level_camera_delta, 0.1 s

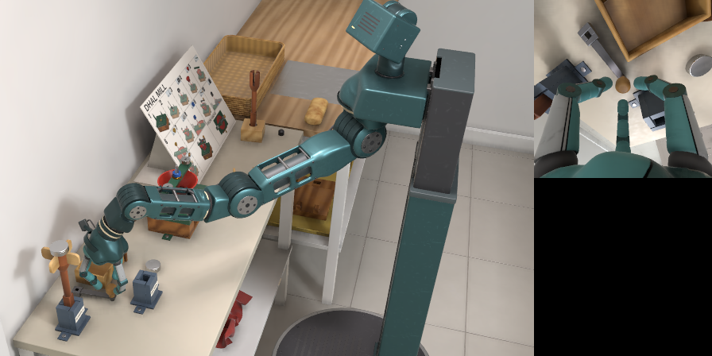R -327 1171 1191, 0 100 0, 97 0 24, 38, tips 0 -27 152, 24 14 152, -23 14 152. Base. Camera 1229, 2 58 81, 100 -4 0

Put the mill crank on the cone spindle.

R500507500500500500499t500501500i499500500m500500500 B500500500
